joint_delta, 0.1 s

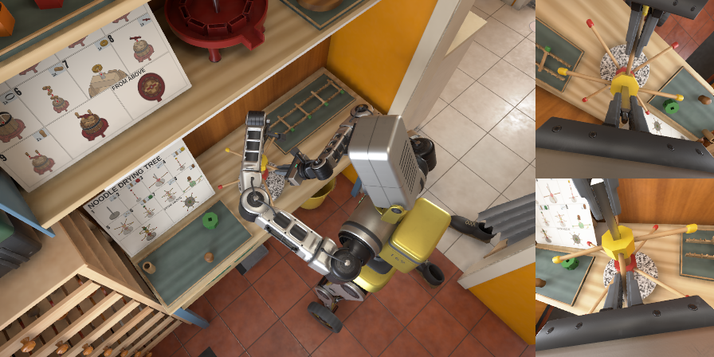R joints 62 25 -86 123 16 -89 -100, 442 -6 189, 74 18 -64, 23 -97 0, 9. L joints 98 7 -95 64 -81 91 -111, 522 13 260, 0 0 -100, -23 97 0, 14. Torso joints 490. Base. Camera 41 527 1471, 29 -33 -90, -78 -62 -2

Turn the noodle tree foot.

R502498502489503508496491 L499500497506496496505486 B500500500
